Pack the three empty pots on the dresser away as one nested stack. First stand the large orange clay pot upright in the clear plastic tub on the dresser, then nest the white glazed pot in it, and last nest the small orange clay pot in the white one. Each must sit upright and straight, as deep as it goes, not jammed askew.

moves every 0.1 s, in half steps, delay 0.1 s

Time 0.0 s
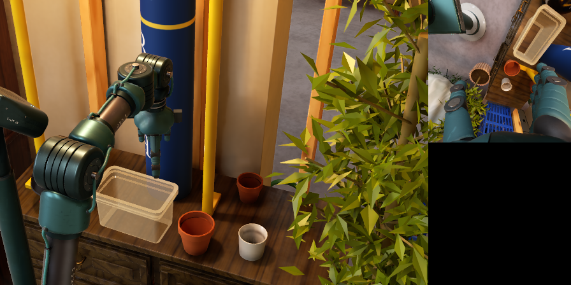C537 R470746566500600500489500599126t500424645i535574647m512574647r488574647l465574647

hold
R504510502
R510524507
R519548516
R529570522500502500500
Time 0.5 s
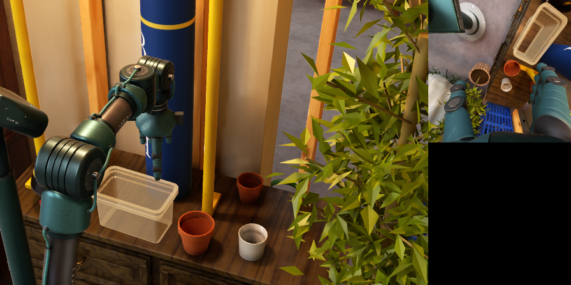C537 R471749567500600500489500599126t500424645i535574647m512574647r488574647l465574647

R536588526
R540594528500504500500
R541598530
R541598530
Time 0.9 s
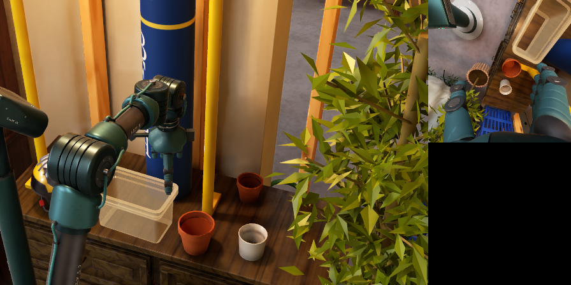C537 R479767572500600499492500600126t500424645i535574647m512574647r488574647l465574647

R539600529501504498500
R539600529
R538598531500504500500
R541598530
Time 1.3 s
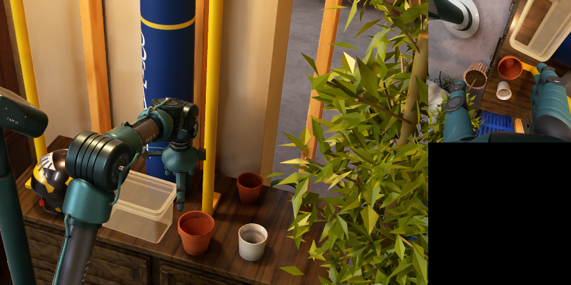C537 R487787579500600499494501600126t500424645i535574647m512574647r488574647l465574647

R540600532503504499500
R538598531503504499500
R532596530
R526590530500502500500
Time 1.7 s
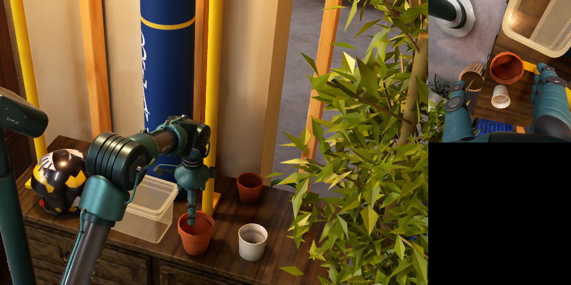C537 R495808585500600500496500600126t500424645i535574647m512574647r488574647l465574647

R516574527
R510556522
R503530512
R502512505
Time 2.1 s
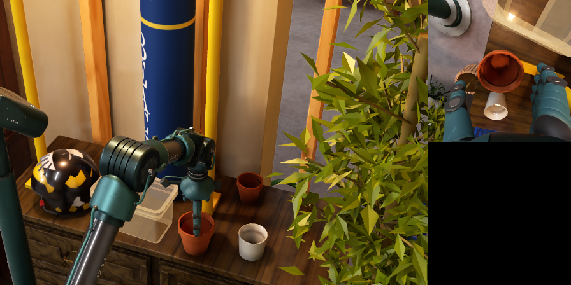C537 R498822590500600500497500600126t500424645i535574647m512574647r488574647l465574647

hold
hold
R498502499
R498512499t500503500i500496500m500496500r500496500l500496500
R498526499t500505500i500495500m500495500r500495500l500495500
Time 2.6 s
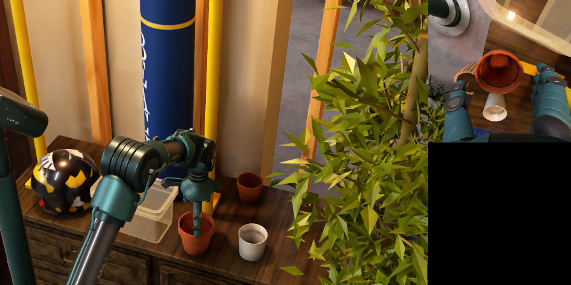C537 R498822590500600500497500600126t500424645i535574647m512574647r488574647l465574647

R500536500t500503500i500500499m500500499r500500499l500500499
R500538500t500506502i500499501m500499501r500499501l500499501
R499534497t500499499i500499500m500499500r500499500l500499500
R499528497t500501500
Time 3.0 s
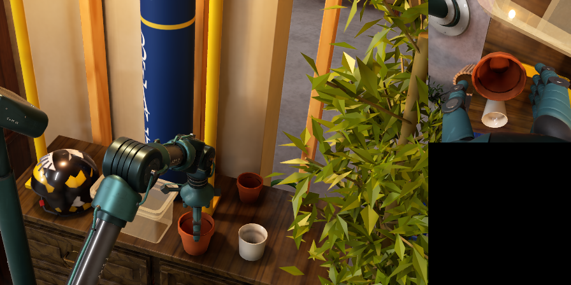C537 R498829590500600500497500600124t500429645i535571647m512571647r488571647l465571647

R500514500t500506502i500497501m500497501r500497501l500497501
Rt500513503i500495501m500495501r500495501l500495501
Rt500499500i500501500m500501500r500501500l500501500
Rt500501500i500500499m500500499r500500499l500500499
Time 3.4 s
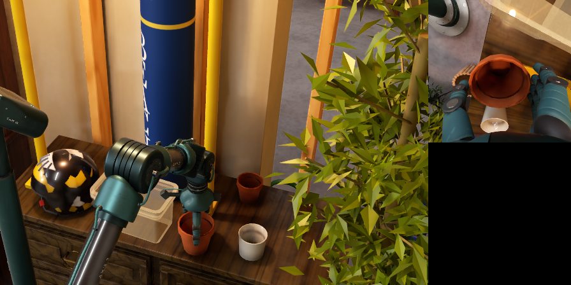C537 R498832590500600500497500600115t500433647i535567648m512567648r488567648l465567648

Rt500494498i500503499m500503499r500503499l500503499
Rt500498498i500499499m500499499r500499499l500499499
R500502500t500503498i500495500m500495500r500495500l500495500
R500504500t500507499i500491500m500491500r500491500l500491500
Rt500510499i500490500m500490500r500490500l500490500
Ri500489500m500489500r500489500l500489500
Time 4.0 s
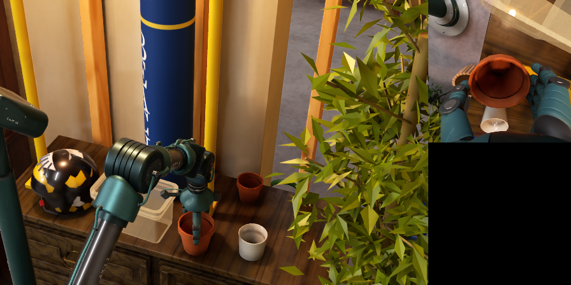C537 R498833590500600500497500600109t500435645i535563647m512563647r488563647l465563647

Rt500502500i500489500m500500499r500495500l500489500
Rt500494500i500489500m500502500r500502500l500489500
Ri500489500l500489500
Ri500489500l500489500
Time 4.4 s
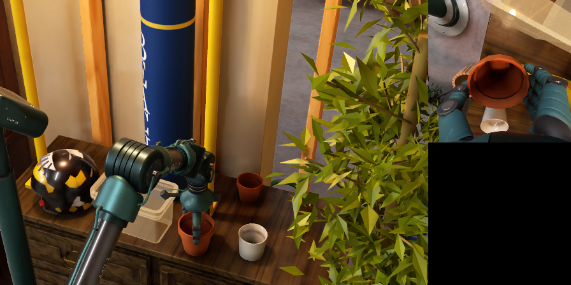C537 R498833590500600500497500600104t500436644i535549647m512559646r488558647l465549647

Rt500508501i500502500m500497500r500498500l500502500
Rt500516502i500503500m500495501r500495501l500504500
Rt500521502i500501500m500493501r500493501l500501500
R500496500i500495500l500495500
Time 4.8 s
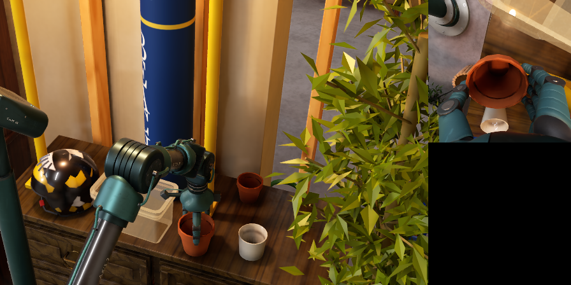C537 R498833590500600500497500600103t500436645i535547647m512558647r488558647l465548647

R500486500t500515501i500491500m500492501r500492501l500491500
R500472500m500491501
R500456500
R500448500r500492500
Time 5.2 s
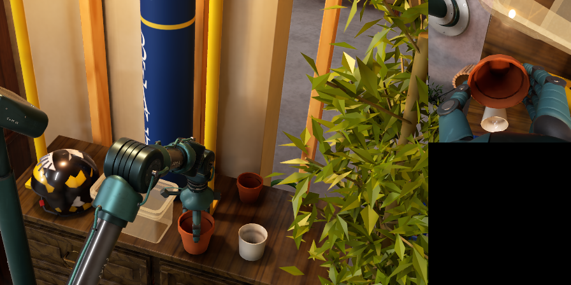C537 R498830590500600500497500600101t500438645i535547647m512558647r488557647l465548647

R500454500
R500470500
hold
hold
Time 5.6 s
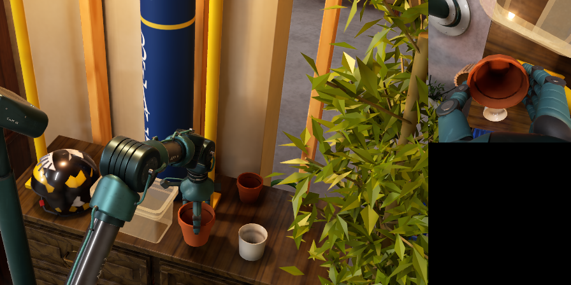C537 R498822590500600500497500600101t500438644i535546647m512557647r488557647l465547647

hold
R501480498500496500500
R501458498500490500500
R498428499500480500500
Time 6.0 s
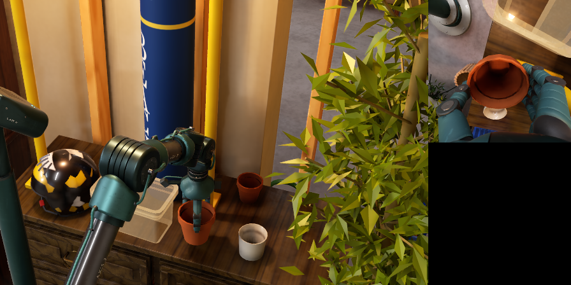C537 R498820590500600500496500600101t500438644i535546647m512557647r488557647l465547647

R494410499500470500500
R486404502500464500500
R480412506500462500500
R468422512500462500500
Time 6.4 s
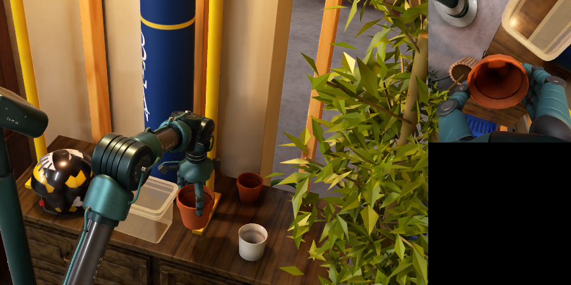C537 R496802590500600500474500597101t500438644i535546647m512557647r488557647l465547647

R461432517500462500500
R450448523500460500500i500494500m500493501l500493500
R441460527499460502500
R437476530499462502500
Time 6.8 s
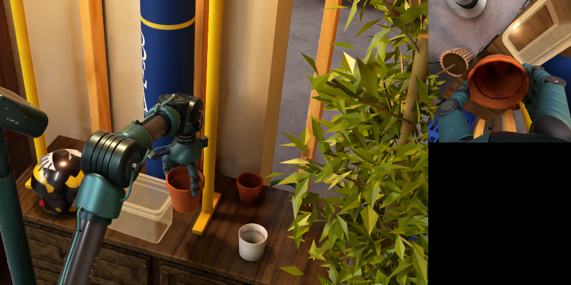C537 R487789594500600500448500585101t500438644i535546647m512557647r488557647l465547647

R434488533500462500500
R428498535500460500500
R426500536502460501500
R425504538501462503500
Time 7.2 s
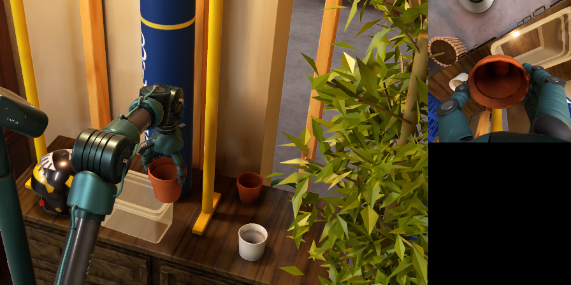C537 R475787600500600500429500570101t500438644i535546647m512557647r488557647l465547647

R421504541500462500500
R417508541500464500500
R415508540502466501500
R432508532501476503500
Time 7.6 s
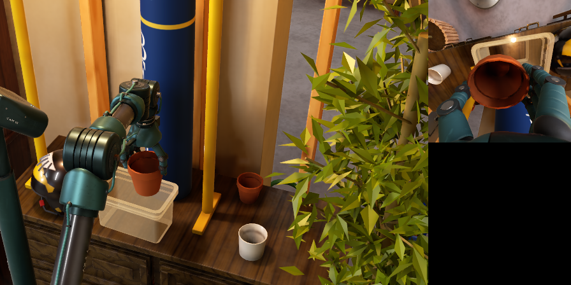C537 R457788609499600500411499546101t500438644i535546647m512557647r488557647l465547647

R451508524500486500500
R477504511500494500500
R489500504
hold
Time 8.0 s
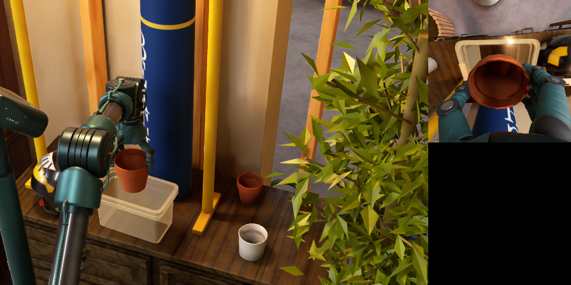C537 R448790613499600500407499538101t500438644i535546647m512557647r488557647l465547647

hold
hold
R501518498
R501540498
R501568498
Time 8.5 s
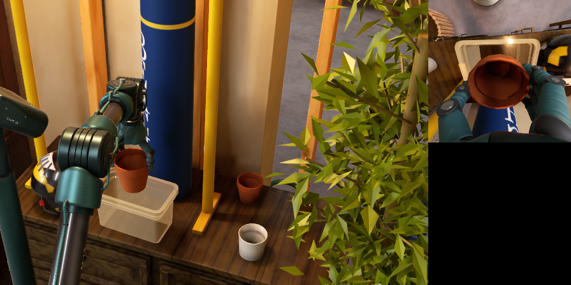C537 R448791613499600500407499538101t500438644i535546647m512557647r488557647l465547647

R502586496
R501602498
R501606498
R500604500
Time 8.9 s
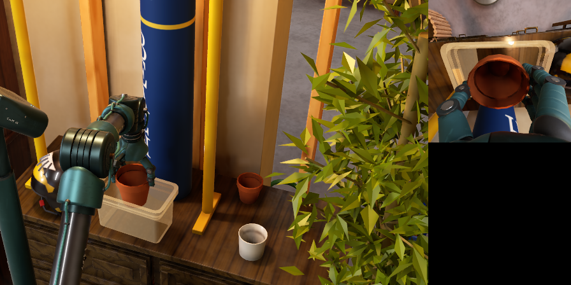C537 R448808612499600500407499538101t500438644i535546647m512557647r488557647l465547647

R500592500
R500570500
R500548500
R500534500
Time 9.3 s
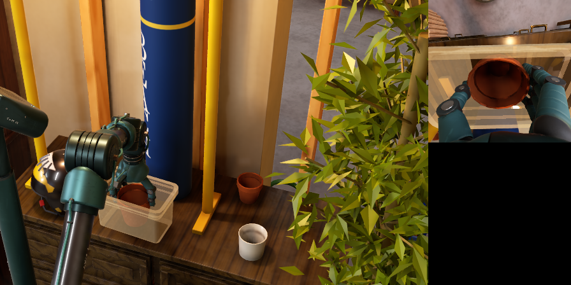C537 R448827612499600500407499538101t500438644i535546647m512557647r488557647l465547647

R500524500
R500512500
hold
hold
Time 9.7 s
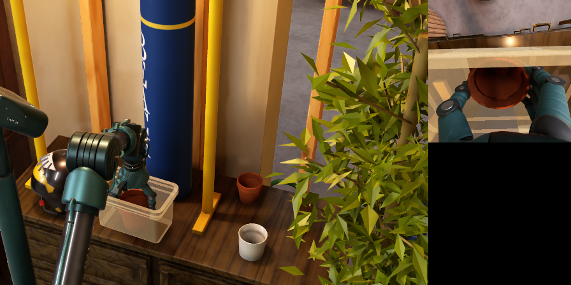C537 R448832612499600500407499538101t500438644i535546647m512557647r488557647l465547647

Rt500516502m500494500
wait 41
Rt500512502i500496500m500496501r500495501l500495500
R500502500t500503501i500499500m500499500r500498500l500499500
Rt500499500i500501500m500501500r500501500l500501500
hold
Rt500499500i500501500m500501500r500501500l500501500
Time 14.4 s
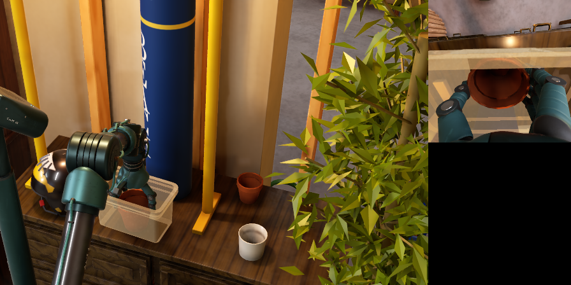C537 R448832612499600500407499538104t500436644i535548647m512558646r488558647l465549647

R501500498i500501500m500501500r500501500l500501500
Rt500497500i500504500m500503500r500503500l500504500
Rt500495500i500511500m500506500r500506500l500511500
Rt500494500i500518499m500509500r500509500l500518499
Rt500494501i500516500m500506501r500507501l500515500
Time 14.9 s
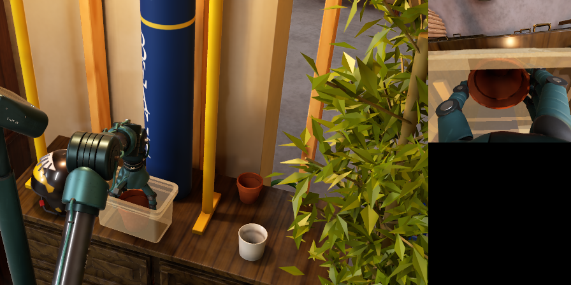C537 R448832612499600500407499538110t500433644i535552647m512562647r488561647l465553647

Rt500496501i500503500r500502501l500502500
R500488500t500502500i500500499m500501500r500500499l500499500
R500472500t500504500i500499500m500499500r500499500
R499444502m500498500r500499500
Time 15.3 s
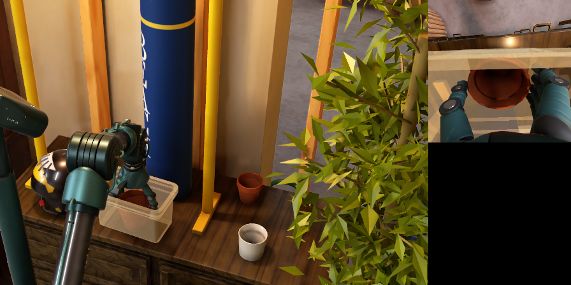C537 R448831612499600500407499538120t500429645i535564647m512568647r488567647l465564647

R499422502r500498500
R504410497t500501500m500498500
R509412495
R528430487
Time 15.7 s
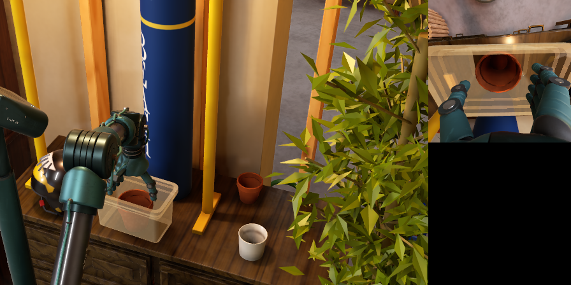C537 R449817612499600500407499538114t500433645i535565647m512566647r488565647l465564647

R550454477
R575480467
R592492459
R600500456
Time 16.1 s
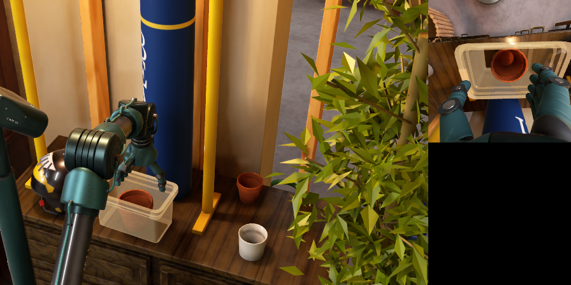C537 R458806608499600500407499538113t500433645i535565647m512565647r488565647l465564647

R603500455
R602502457
R603504460
R602508462499502497500
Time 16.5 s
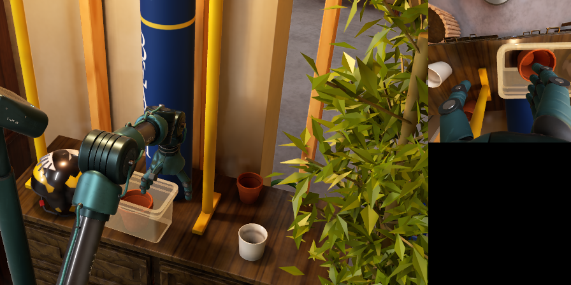C537 R479806599498600500407499538113t500433645i535565647m512565647r488565647l465564647

R603512464
R601522472
R603534478
R601542483
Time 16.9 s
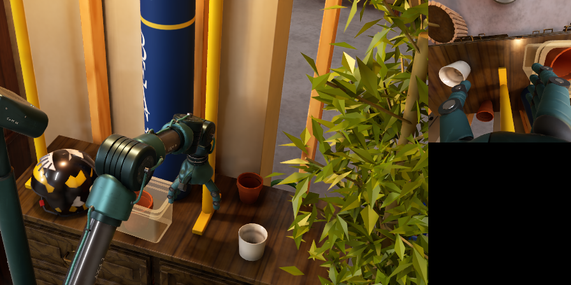C537 R500809592499600500408499539113t500433645i535565647m512565647r488565647l465564647

R602544486
R598546488
R598546488501502498500
R595546489
